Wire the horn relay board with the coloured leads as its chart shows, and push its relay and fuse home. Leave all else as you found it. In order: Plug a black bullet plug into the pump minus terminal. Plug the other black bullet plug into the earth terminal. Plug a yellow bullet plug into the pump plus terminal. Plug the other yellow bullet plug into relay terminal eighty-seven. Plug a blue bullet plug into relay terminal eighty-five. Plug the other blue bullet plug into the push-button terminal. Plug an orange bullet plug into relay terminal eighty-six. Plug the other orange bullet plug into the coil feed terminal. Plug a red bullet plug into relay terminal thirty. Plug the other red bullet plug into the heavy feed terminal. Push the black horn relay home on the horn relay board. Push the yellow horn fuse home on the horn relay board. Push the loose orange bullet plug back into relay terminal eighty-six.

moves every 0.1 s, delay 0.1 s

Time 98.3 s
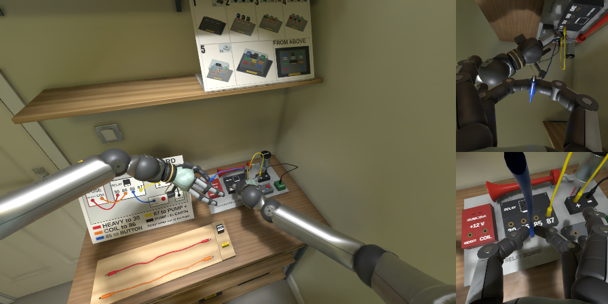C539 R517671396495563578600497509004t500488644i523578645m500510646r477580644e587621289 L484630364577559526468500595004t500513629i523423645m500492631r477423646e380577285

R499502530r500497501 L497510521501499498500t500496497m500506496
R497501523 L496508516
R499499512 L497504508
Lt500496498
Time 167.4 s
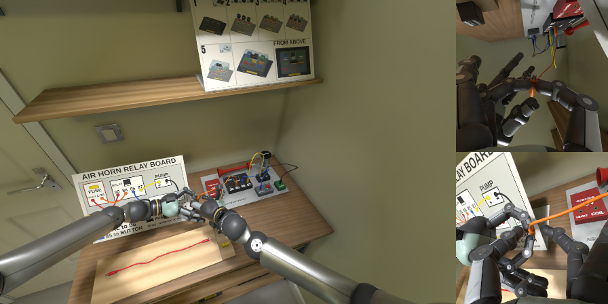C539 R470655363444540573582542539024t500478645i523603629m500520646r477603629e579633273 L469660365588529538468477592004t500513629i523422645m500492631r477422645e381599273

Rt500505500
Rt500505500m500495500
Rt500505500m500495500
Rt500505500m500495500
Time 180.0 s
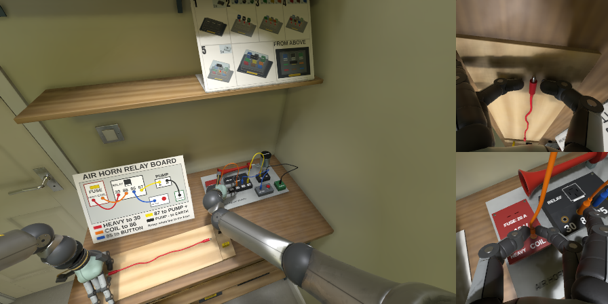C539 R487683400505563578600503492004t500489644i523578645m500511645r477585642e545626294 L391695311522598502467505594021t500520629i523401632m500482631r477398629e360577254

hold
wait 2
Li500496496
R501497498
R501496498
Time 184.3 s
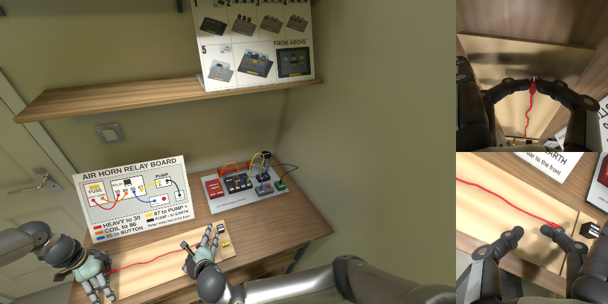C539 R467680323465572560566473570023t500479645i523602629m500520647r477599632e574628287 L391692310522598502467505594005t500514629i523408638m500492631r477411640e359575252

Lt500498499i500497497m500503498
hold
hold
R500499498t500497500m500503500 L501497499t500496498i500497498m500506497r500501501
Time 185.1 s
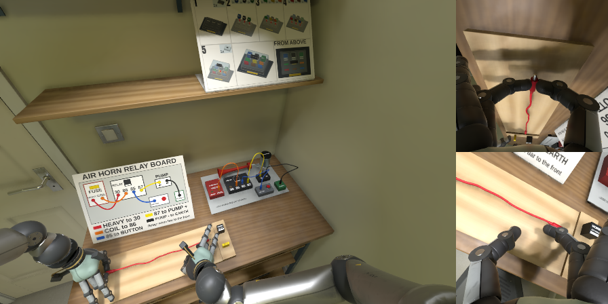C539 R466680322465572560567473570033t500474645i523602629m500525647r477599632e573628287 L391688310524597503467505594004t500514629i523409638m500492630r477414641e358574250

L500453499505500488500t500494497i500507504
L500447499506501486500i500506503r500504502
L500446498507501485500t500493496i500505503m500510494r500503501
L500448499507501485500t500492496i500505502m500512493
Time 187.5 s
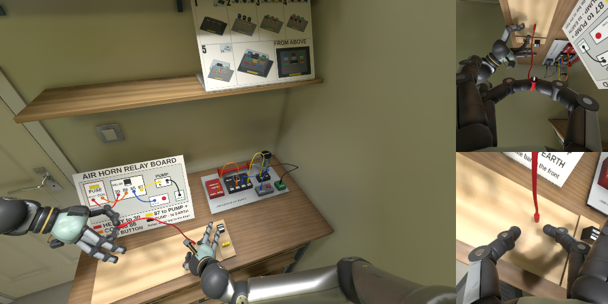C539 R467683327460568562568476570030t500475645i523602629m500523647r477601630e576628286 L420628320570568522470500595004t500514629i523423646m500492631r477423646e352559231

R494507515502500503500t500506498m500492497r500499500
R491505510t500502500m500498500r500500499
R494502505t500505499m500493498r500499501
Rt500508497i500497503m500488496r500497503 L501499499
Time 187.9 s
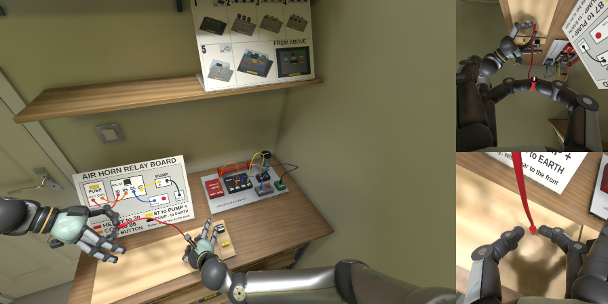C539 R463686333458565563568477569020t500480644i523602629m500518646r477601630e575629285 L420628320570568522470500595004t500514629i523423646m500492631r477423646e352559231

Rt500499501i500500499m500502501r500501500
Ri500501499m500505502r500501499
Rt500496502i500502498
hold
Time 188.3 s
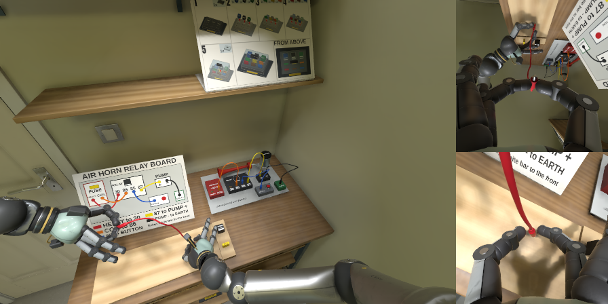C539 R463686333458565563568477569018t500481645i523602630m500517646r477602630e574629285 L420628320570568522470500595004t500514629i523423646m500492631r477423646e352559231

Rt500499500
hold
Rt500503500m500498500
R500500499503500498500t500505500m500495500
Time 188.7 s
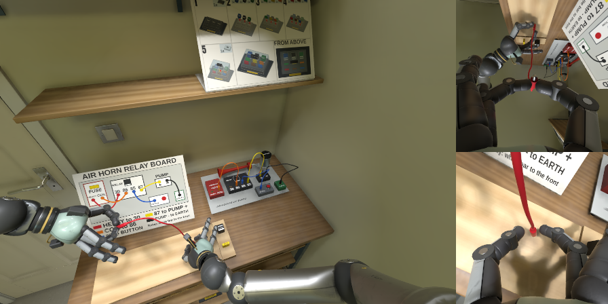C539 R463686333458565563568477569021t500480645i523602629m500519647r477602629e575629285 L420628320570568522470500595004t500514629i523423646m500492631r477423646e352559231

R500500498505500497500t500505500
Rt500505500m500495500
R501499499501500499500t500505500m500495500
Rt500505500m500495500
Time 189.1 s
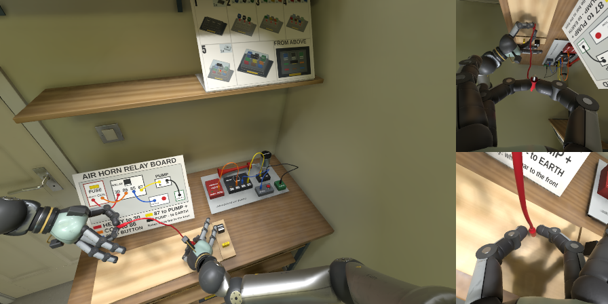C539 R463686333460563566567472568011t500485645i523602629m500514647r477602629e572629286 L420628320570568522470500595004t500514629i523423646m500492631r477423646e352559231

Rt500505500m500494500
Rt500505498i500499501m500492497r500499501
Rt500512494i500495505m500480490r500495504
R502499501t500519490i500494505m500470482r500494505 L502498500
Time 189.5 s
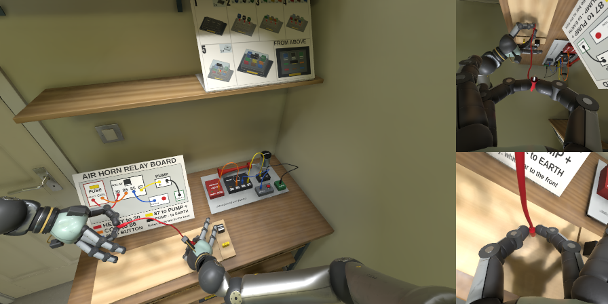C539 R463686333460563566567471568007t500487646i523602630m500511647r477602629e572629286 L420628320570568522470500595004t500514629i523423646m500492631r477423646e352559231

R505494506500503501500t500520489i500494505m500470482r500494505e501497504 L506496504
R509487512500507503500t500521489i500494505m500470482r500494505e501496505 L512492508
R514480520499511505500i500494505r500494505e502497504 L518488513501500499500
R518477526499514505500t500520490i500493505r500493505e502497504 L522486517501500498500
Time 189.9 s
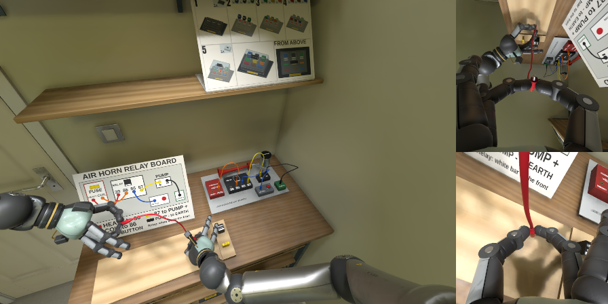C539 R466683337463563569572473564004t500488644i523595635m500510646r477595635e573628287 L423626322570567522470500595004t500514629i523423646m500492631r477423646e352559234

R521477530499516505500r500493504e501497505 L526487520501499498500
R523481532499517506500r500494504e500497504 L527492523501499498500
R524486534499517506500i500496502r500493504e500499502 L528498525501499498500
R525491537499516506500i500496502r500493504e500500501 L530503526501499498500
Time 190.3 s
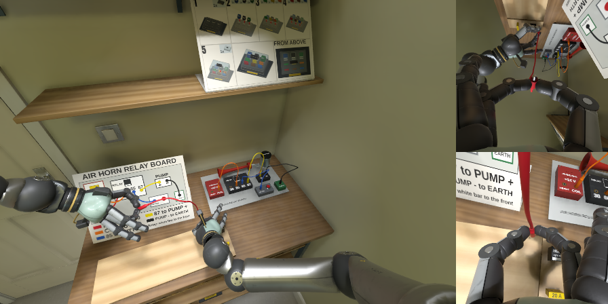C539 R475674351475562575588482544004t500488644i523589640m500510646r477588640e574627289 L434622332572565524469500595004t500514629i523423646m500492631r477423646e354560243

R526494538499516506500i500496503r500496502e499500501 L531506527501499498500
R526495538499516506500i500495503r500497502e496500501 L531506527501500498500t500494496r500500499
R526495537499516506500i500497502r500497501 L530506527501500498500i500499500
R526494538499517506500i500501499 L531507527501499498500m500507496
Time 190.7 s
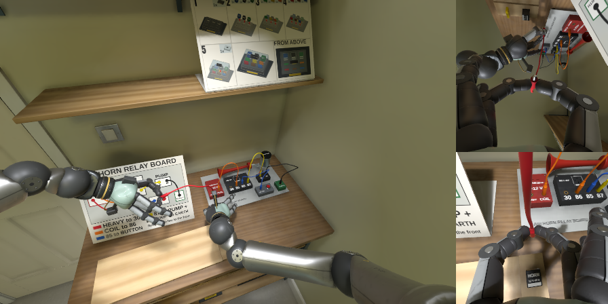C539 R487672368489562578597491522004t500488644i523584643m500510646r477582644e574627289 L447625344574562524469500595004t500514629i523423646m500492631r477423646e359564258

R526495538499516505500i500501499r500499500 L530507527501499498500t500495497
R525495539499515505500r500498501 L529507527501499498500t500494496m500509495r500499500
R520497537499512505500i500498501e486499506 L524507528501499498500t500495497i500500499m500508496
R515498535499509503500e485497508 L519509527501499498500t500494496i500499499m500509495
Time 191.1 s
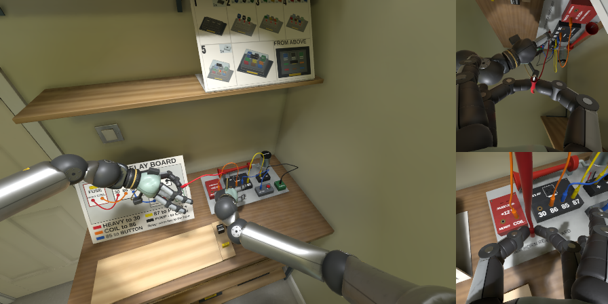C539 R498670385502563578600499498004t500488644i523584643m500510646r477579645e569628289 L460628357576560526468500595004t500514629i523422645m500492631r477422645e367569271

R510500535500505502500i500497501e483497509 L513510526t500495497i500500499m500508496
R505501532 L508510524501499499500t500494496m500508495
R503501525 L505508519501499499500t500495497i500501500
R502500518i500497501 L503507513501499499500
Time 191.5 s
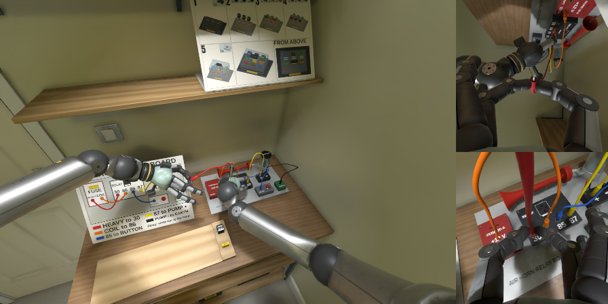C539 R501671400506564577600501492004t500488644i523581644m500510646r477578645e563626292 L465633368577558527467500594004t500514629i523422645m500492631r477422645e375573281

R501500508 L502503506
R501499501 L501500500
hold
hold
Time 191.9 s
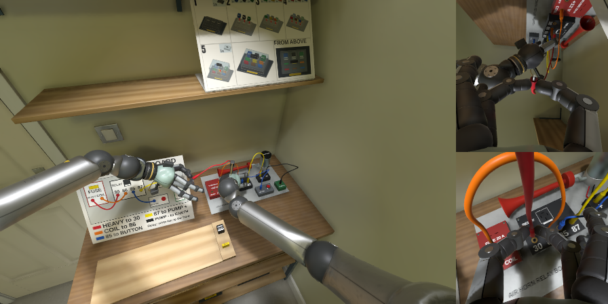C539 R502672404505563577600501492004t500488644i523578645m500510646r477578645e560625294 L465634371577557527467500594004t500514629i523423645m500492631r477422645e377574283

hold
hold
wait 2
R500505499500500498500
R500511499500500497500 L500499499
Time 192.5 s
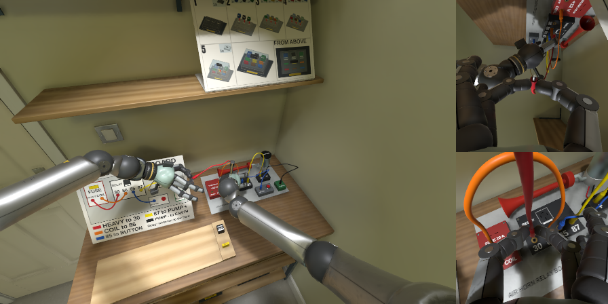C539 R502672404505563577600501492004t500488644i523578645m500510646r477578645e560625294 L465634371577557528467500594004t500514629i523423645m500492631r477422645e377574283

R500514499500500498500
R501513499500501498500
R501510498
R500506499500500500500
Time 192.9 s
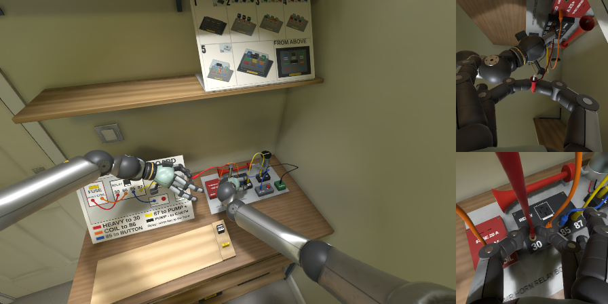C539 R502678403509563577600497492004t500488644i523578645m500510646r477578645e557625294 L465634371577557528467500594004t500514629i523423645m500492631r477422645e377574283

R501505499
R501504499
R501504499
R501504499
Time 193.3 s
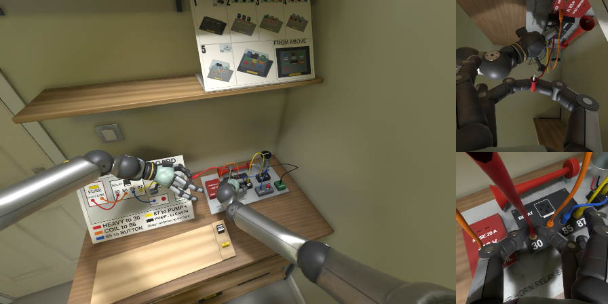C539 R501680404508563577600497492004t500488644i523578645m500510646r477578645e556626294 L465634371577557528467500594004t500514629i523423645m500492631r477422645e377574283

R501505499
R501505498
R502505498
hold
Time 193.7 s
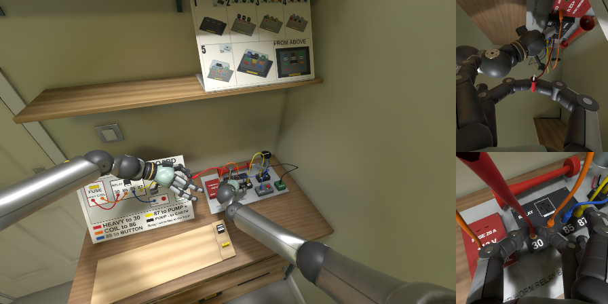C539 R501681404508563577600497492004t500488644i523578645m500510646r477578645e555626294 L465634371577557528467500594004t500514629i523423645m500492631r477422645e377574284

hold
R502505499t500521489m500469482
R502507499e499498502
R502508498m500468481
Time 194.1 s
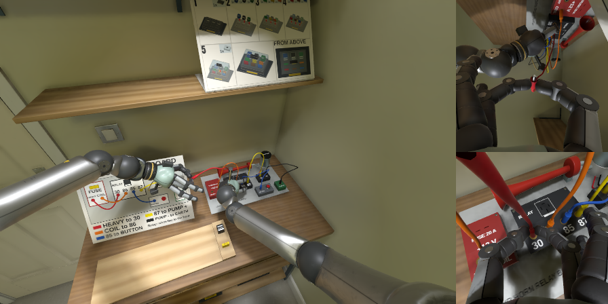C539 R501681404508563577600498492004t500489644i523578645m500510646r477578645e555626294 L465634371577557528467500594004t500514629i523423645m500492631r477422645e377574284

R503509498
R502510498
R502511498
R502508499
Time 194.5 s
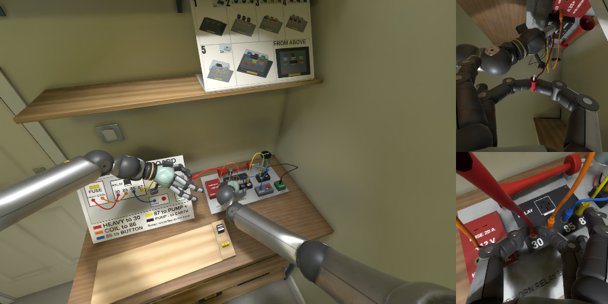C539 R501683404508563577600498492004t500489644i523578645m500510646r477578645e555626295 L465634371577557528467500594004t500514629i523423645m500492631r477422645e377574284

R502509498
hold
R502510498
L501500500
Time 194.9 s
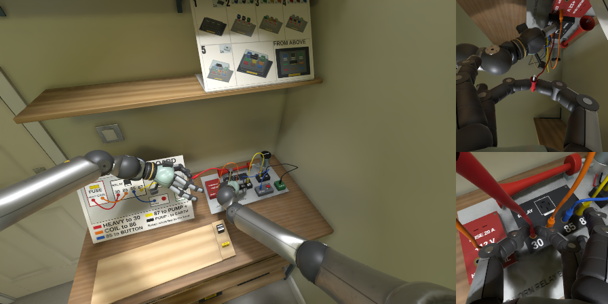C539 R501683405508562578600498492004t500489644i523578645m500510646r477578645e555626295 L465634372577557528467500594004t500514629i523423645m500492631r477422645e377574284

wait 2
R502506498
R502502498
R501499499
R501497499
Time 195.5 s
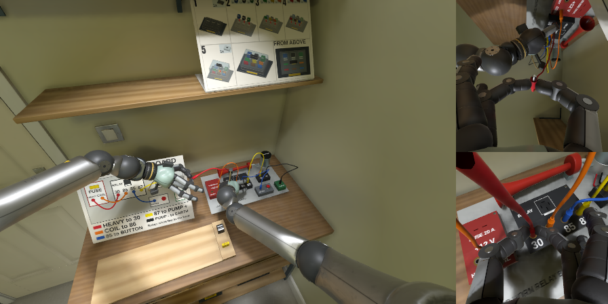C539 R501683404508563577600498492004t500489644i523578645m500510646r477578645e555626295 L465634371577557528467500594004t500514629i523423645m500492631r477422645e378574284

hold
R501497499
hold
hold
R500498499t500511495m500482492
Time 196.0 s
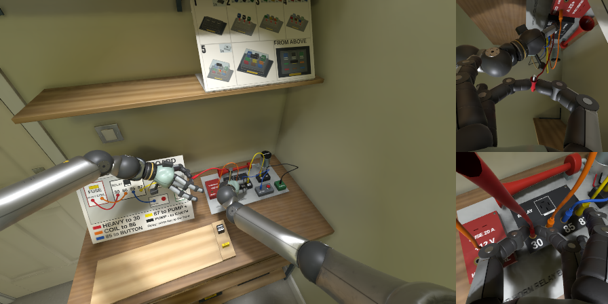C539 R501682403508564577600497492004t500489644i523578645m500510646r477578645e555626294 L465634371577557528467500594004t500514629i523423645m500492631r477422645e377574283

Rt500500499m500499500
Rt500499500m500501500
R500498498
R499495492t500499500m500500499
